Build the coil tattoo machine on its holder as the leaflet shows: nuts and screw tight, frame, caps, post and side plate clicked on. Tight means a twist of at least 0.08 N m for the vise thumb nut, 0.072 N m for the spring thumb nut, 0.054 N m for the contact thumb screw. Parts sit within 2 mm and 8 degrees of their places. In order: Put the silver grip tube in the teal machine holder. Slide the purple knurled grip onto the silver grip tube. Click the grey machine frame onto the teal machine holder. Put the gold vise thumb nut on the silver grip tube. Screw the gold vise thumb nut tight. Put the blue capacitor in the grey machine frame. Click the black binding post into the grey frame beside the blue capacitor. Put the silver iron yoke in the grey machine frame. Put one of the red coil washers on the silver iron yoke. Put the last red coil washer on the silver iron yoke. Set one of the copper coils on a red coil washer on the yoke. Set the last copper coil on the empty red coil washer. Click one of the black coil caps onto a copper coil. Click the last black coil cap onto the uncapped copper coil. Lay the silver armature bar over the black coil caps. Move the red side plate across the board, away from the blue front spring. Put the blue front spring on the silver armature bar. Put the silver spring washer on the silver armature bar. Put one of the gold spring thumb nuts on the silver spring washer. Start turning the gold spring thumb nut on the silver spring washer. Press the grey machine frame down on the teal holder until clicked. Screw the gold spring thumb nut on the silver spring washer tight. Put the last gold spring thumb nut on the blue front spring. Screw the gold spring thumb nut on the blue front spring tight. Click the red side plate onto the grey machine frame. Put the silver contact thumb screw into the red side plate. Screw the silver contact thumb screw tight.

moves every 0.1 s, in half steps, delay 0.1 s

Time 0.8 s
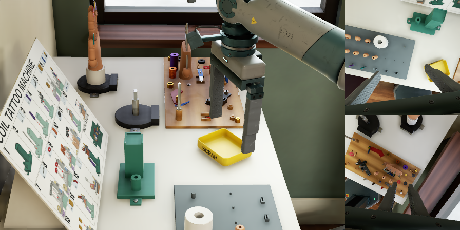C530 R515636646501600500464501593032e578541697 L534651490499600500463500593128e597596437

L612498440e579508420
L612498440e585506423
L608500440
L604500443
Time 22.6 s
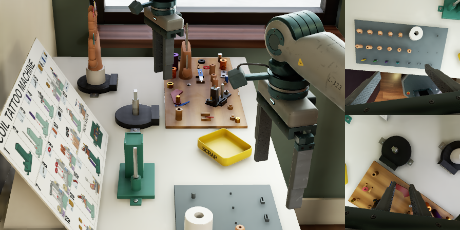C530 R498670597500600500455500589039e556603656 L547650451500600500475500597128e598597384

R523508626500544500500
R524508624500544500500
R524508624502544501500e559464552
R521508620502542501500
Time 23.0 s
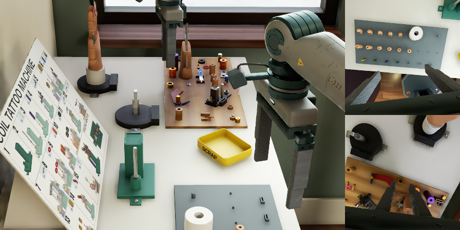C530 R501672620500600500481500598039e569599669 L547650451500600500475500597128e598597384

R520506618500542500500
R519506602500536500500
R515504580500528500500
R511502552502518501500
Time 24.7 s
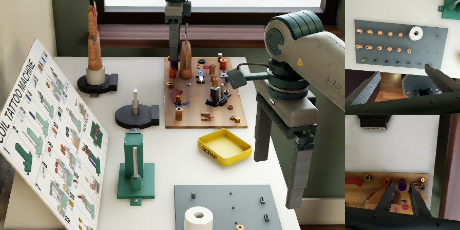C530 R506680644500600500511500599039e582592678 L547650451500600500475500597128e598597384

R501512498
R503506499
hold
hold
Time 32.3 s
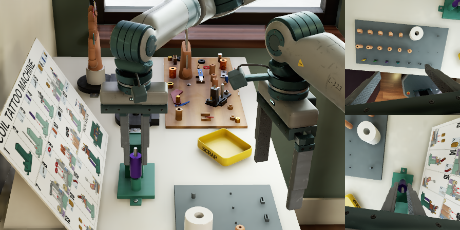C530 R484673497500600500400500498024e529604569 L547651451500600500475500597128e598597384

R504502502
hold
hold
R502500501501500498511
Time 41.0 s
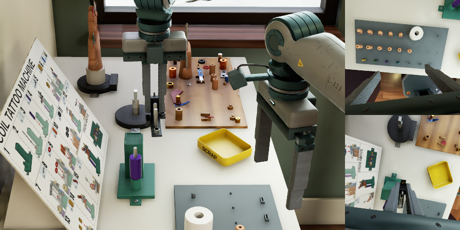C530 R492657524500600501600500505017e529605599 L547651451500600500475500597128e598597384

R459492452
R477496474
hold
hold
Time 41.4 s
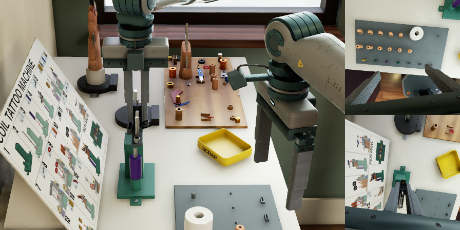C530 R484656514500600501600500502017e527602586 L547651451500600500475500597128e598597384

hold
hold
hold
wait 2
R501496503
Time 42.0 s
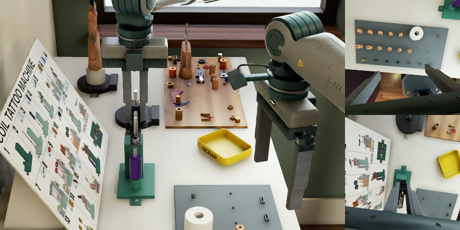C530 R483656514500600500600500502017e527602586 L547651451500600500475500597128e598597384

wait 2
R501498503
R503504504498502499500
R503508504
R503510504
R501508503
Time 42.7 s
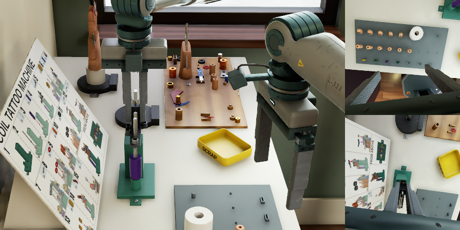C530 R483657514500600500600500501017e527602587 L547651451500600500475500597128e598597384

R502506501
R502504501
R504506502
R504508502
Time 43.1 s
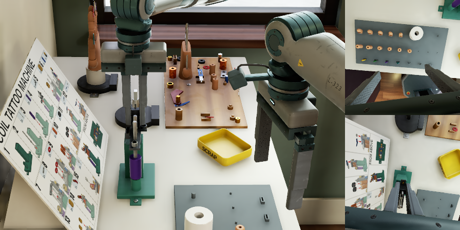C530 R483659514500600500600500501017e528603587 L547651451500600500475500597128e598597384

R504510502
R502510501
R502508501
R502506501
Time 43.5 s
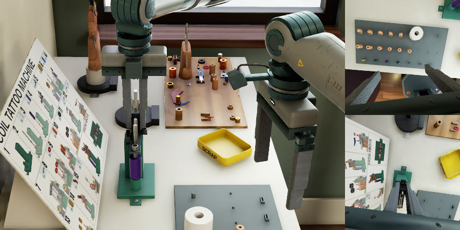C530 R483661514500600500600500501017e528604587 L547651451500600500475500597128e598597384

R502504501
R501502503
R502496501
hold
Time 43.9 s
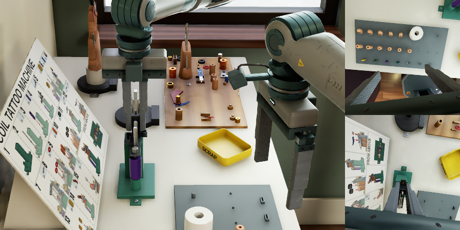C530 R483662514500600500600500501017e528605587 L547650451500600500475500597128e598597384

R502496501
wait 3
R501502503
R501506503
R501512503
R501516503
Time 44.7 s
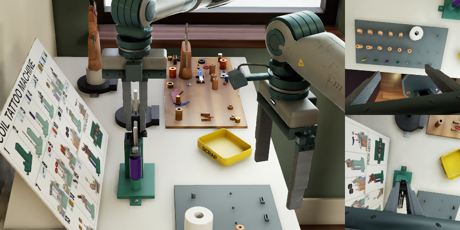C530 R483662514500600499600500501017e528605587 L547650451500600500475500597128e598597384

R501520503
R501524503
R501526503
R501524503
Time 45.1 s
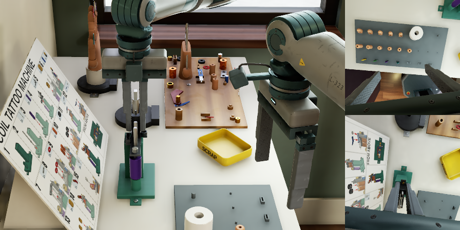C530 R483663514500600498600500501017e528606587 L547650451500600500475500597128e598597384

R501516503
R501508503
R501502503
R501494503
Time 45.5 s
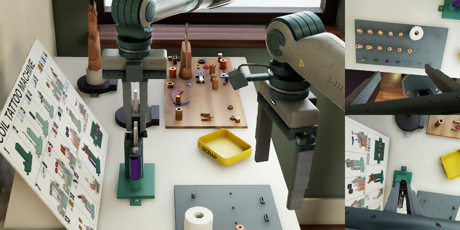C530 R483663514500600499600500501017e528606586 L547651451500600500475500597128e598597385

hold
R501492503
hold
hold
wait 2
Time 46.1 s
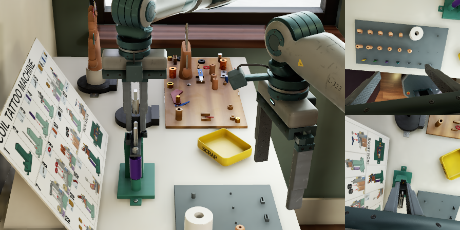C530 R483663514500600499600500501017e528606587 L547651451500600500475500597128e598597384

hold
R504496502500500500500
hold
hold
hold
R504498502500500500512
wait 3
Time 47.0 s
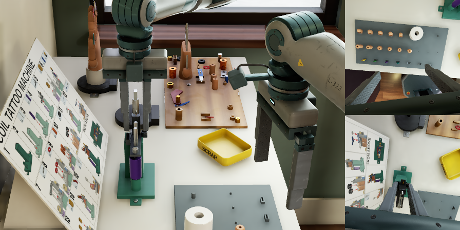C530 R483662514500600499600500501029e528606587 L547650451500600500475500597128e598597384

R500496509
R499484526
R498476546
R502478561
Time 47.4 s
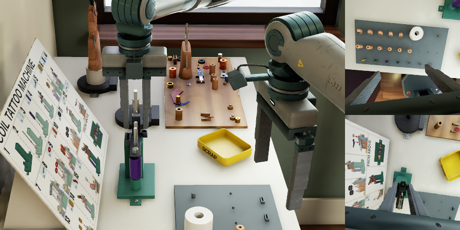C530 R483661517500600499600500501029e528605588 L547651451500600500475500597128e598597384

R506486567501498498500
R508496563501490498500
R510504564500478500500
R514514577502468501500
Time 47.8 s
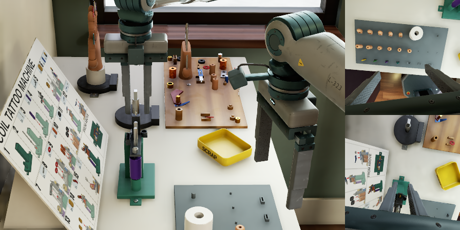C530 R484659528500600500600500505029e529605598 L547651451500600500475500597128e598597384

R519520595500460500500e519504586
R522524608500456500500e525500598
R525524611501454498500
R525524611501454498500
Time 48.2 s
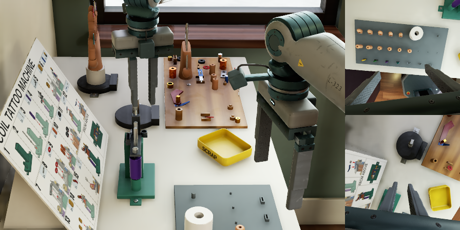C530 R487663544500600500596501529029e532606613 L547651451500600500475500597128e598597384

R526524609501456498500
R524524609500456500500
R524524609500456500503
R523524610500456500500
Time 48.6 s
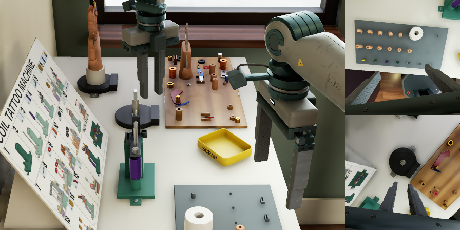C530 R491668564500600500584500555029e540606631 L547651451500600500475500597128e598597384

R523524610501456498500
R523524610501456498500
R524524609501454498500
R524524609500454500500
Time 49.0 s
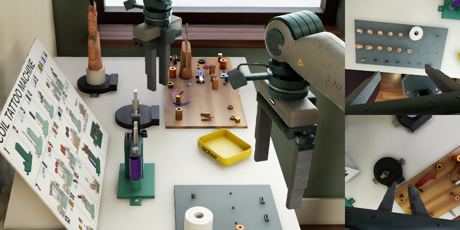C530 R494673584500600500566500575032e549605647 L547650451500600500475500597128e598597384

R526524609500454500500e553478567
R524522609500456500500
R524522604500458500500
R520520589500460500500
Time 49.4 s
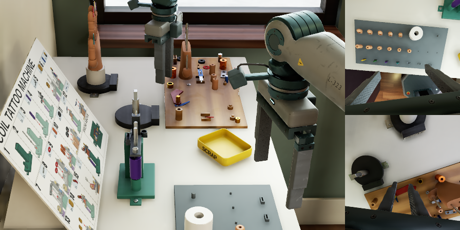C530 R498677603500600500542500591032e559601660 L547650451500600500475500597128e598597384

R518522570502466501500
R513528548502478501500
R509530528
R505520513
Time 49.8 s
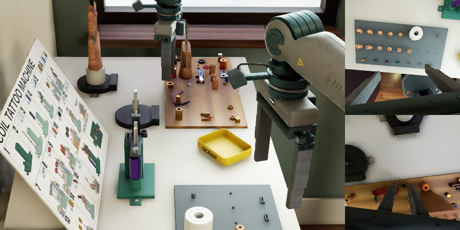C530 R501682615500600500524500597032e567599667 L547650451500600500475500597128e598597384

hold
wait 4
R501496498
R502496496
hold
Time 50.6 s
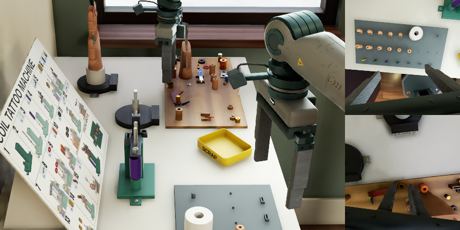C530 R501684616500600500524500597032e568600667 L547650451500600500475500597128e598597384

R502496496
hold
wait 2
R503500499
R503504499
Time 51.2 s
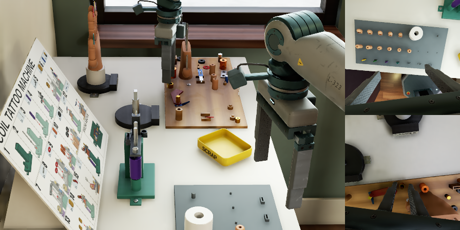C530 R501684616500600500524500597032e567600667 L547650451500600500475500597128e598597384

R503508499
R503510499
R503512499
R501512498
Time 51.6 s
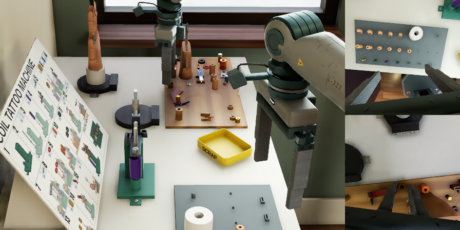C530 R501685616500600500524500597032e567600667 L547650451500600500475500597128e598597384

R501510498
R501510498
R503510499
R503508499
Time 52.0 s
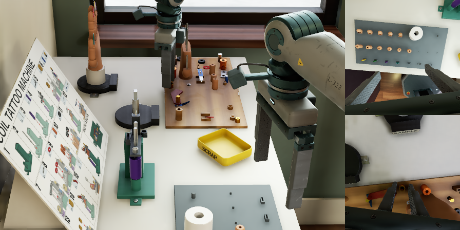C530 R501688616500600500524500597032e567601667 L547650451500600500475500597128e598597384

R503506499
hold
R503502499
R503502499
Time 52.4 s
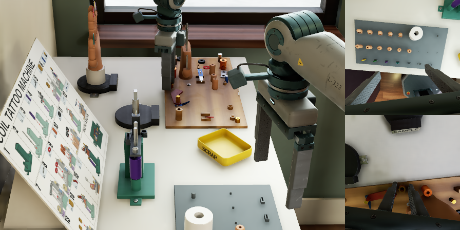C530 R501689616500600500524500597032e567602666 L547650451500600500475500597128e598597384

R503502499
R501502498
R501502498
R503498499
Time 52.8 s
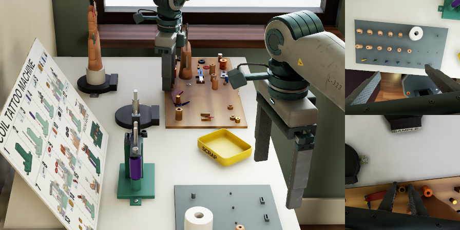C530 R501690616500600500524500597032e567602666 L547650451500600500475500597128e598597384

hold
hold
hold
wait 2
R501494498
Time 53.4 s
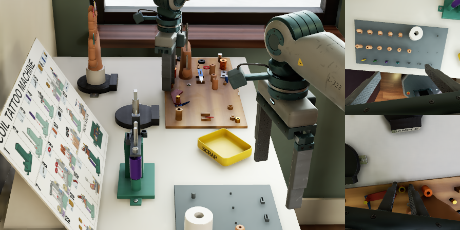C530 R501690616500600500524500597032e567602666 L547651451500600500475500597128e598597384

R501492498
hold
R503494499
hold
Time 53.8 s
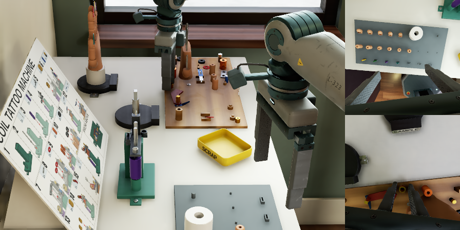C530 R501689616500600500524500597032e567602666 L547650451500600500475500597128e598597384

R503496499500500500468
hold
hold
hold
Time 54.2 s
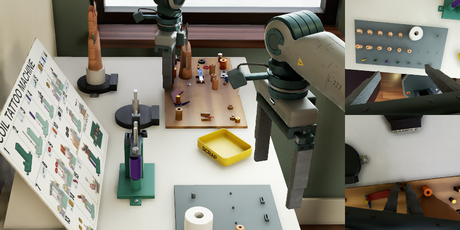C530 R501689616500600500524500597018e567602666 L547650451500600500475500597128e598597384

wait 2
R502486492
R501474483500496500500
R500468462500486500500
R499472442500474500500
R498472420500464500500
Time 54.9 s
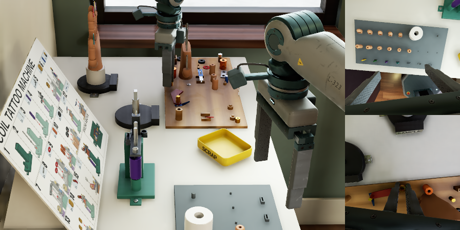C530 R501686613500600500521500598018e566602666 L547650451500600500475500597128e598597384

R496470405500458500500
R497466397500454500500
R497466393500454500500
R497466393500454500500
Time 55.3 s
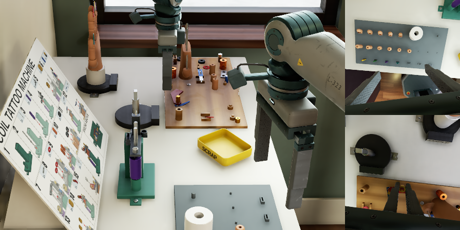C530 R500681598500600500497500600018e559604659 L547651451500600500475500597128e598597384

R497466395500454500500e442504431
R497466395500454500500e443500429
R497464395500454500500e444498425
R497466393500454500500e446498422
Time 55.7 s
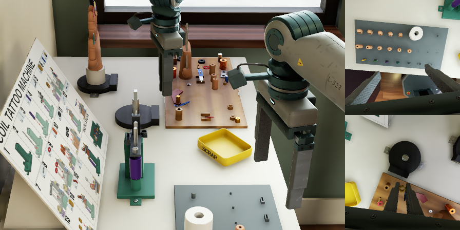C530 R499676579500600500469500595018e549605647 L547651451500600500475500597128e598597384

R497466395500454500500
R497466395500454500500
R497466395500454500500
R497466395499454502500
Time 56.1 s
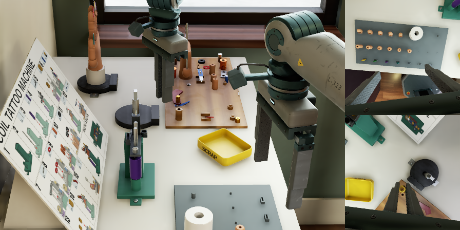C530 R498670560500600500443500582018e540604634 L547651451500600500475500597128e598597384

R497466395499454502500
R496466396499456502500
R497466395500456500500
R497466395500454500500
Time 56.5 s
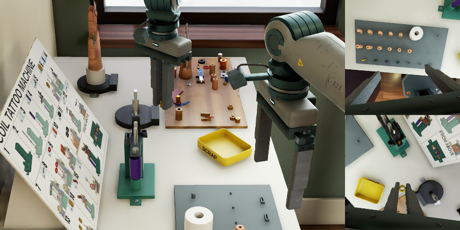C530 R497664541500600500422500563018e533602618 L547651451500600500475500597128e598597384

R497466395500454500500
R497466397499454502500e475474402
R496466396497454501500e479470399
R496466396497454501500
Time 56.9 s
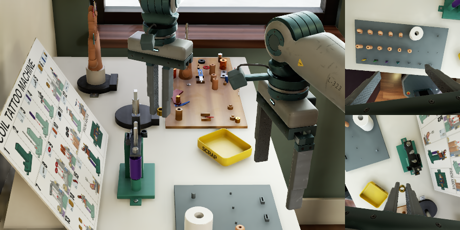C530 R496659522500600501408500538018e528599601 L547651451500600500475500597128e598597384

R497468399499454502500
R496474414499456502500
R491484430499460502500
R467508447499474502500
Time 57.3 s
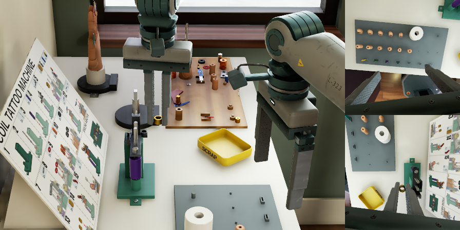C530 R495653504500600500401500511018e525594583 L547651451500600500475500597128e598597384

R446532459
R440544476499496502500
R450540490
R470524499
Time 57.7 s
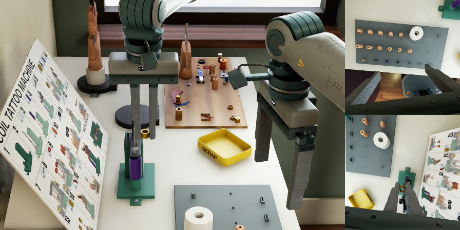C530 R487657495501600500400501499018e526594571 L547651451500600500475500597128e598597384

hold
hold
hold
hold
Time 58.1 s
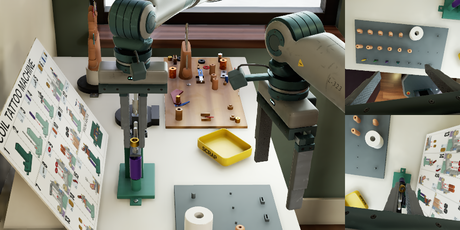C530 R483660495499600500400499499018e527595569 L547651451500600500475500597128e598597384

hold
hold
R502498505
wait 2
R503498504501500498500
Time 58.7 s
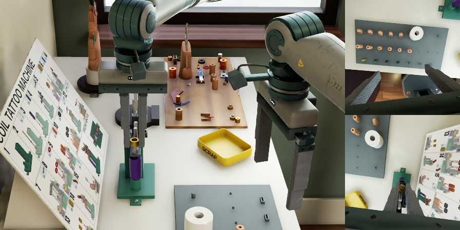C530 R483661495499600500400499499018e527595570 L547651451500600500475500597128e598597384

hold
hold
hold
R502500501506500501500
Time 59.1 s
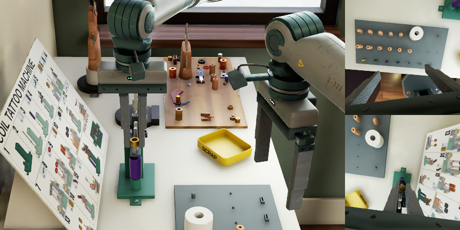C530 R483661495500600500400500499018e527595569 L547651451500600500475500597128e598597384

R502502501511500501500
R503504499517500501500
R504504497519500502500
R503504499519500502500
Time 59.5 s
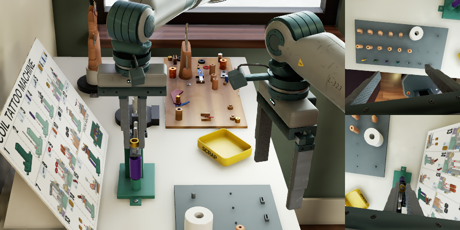C530 R483661495500600506400500499018e527594565 L547651451500600500475500597128e598597384

R503502499517500501500
R502502501515500501500
R502502501513500500500
R504502502509500500500
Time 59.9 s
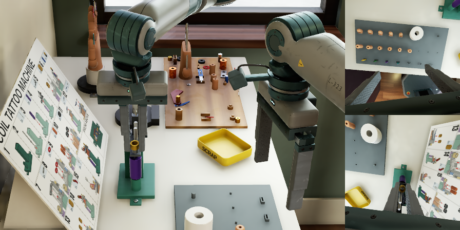C530 R483662495500599517400500499018e529592556 L547651451500600500475500597128e598597384

R504504502
R502504505
R502504510
R501502512
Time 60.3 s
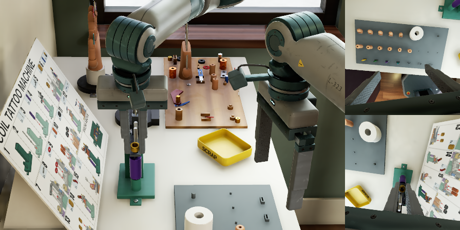C530 R484663494500598521400500499018e530592552 L547651451500600500475500597128e598597384

R501502512
R502500510497500501500
R501498507495500502500
R501498507493500501500
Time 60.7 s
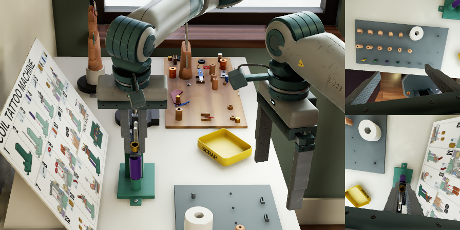C530 R484663495500598520400500499018e530593554 L547651451500600500475500597128e598597384

R501498507491500500500
R502498505491500500500
R502498505491500500500
R502498505491500500500
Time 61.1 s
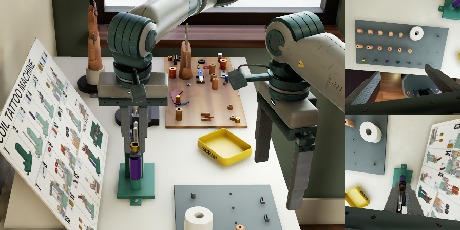C530 R484663495499599515400500499018e529594559 L547651451500600500475500597128e598597384

R502498505491500500500
R502498505492500498500
R502498505492500498500e498498514
R502498505491500500500
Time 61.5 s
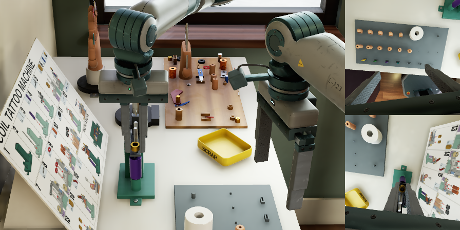C530 R484664496499600509400500498018e528595563 L547651451500600500475500597128e598597384

R502496505491500500500
R502496505491500500500
R500496504491500500500
R500498504
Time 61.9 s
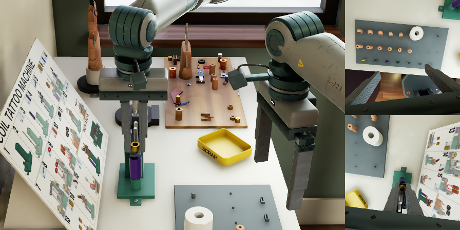C530 R484664496500600503400500498018e527595568 L547651451500600500475500597128e598597384

R501500503496502500500
hold
R502502501
R502502501
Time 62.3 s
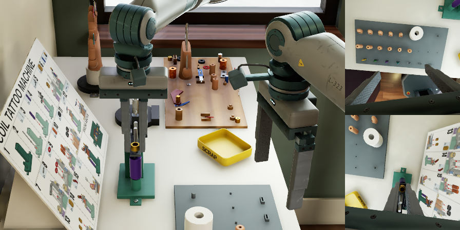C530 R484664496500600500400500499018e527596570 L547651451500600500475500597128e598597384

hold
hold
hold
R501498507500498500505
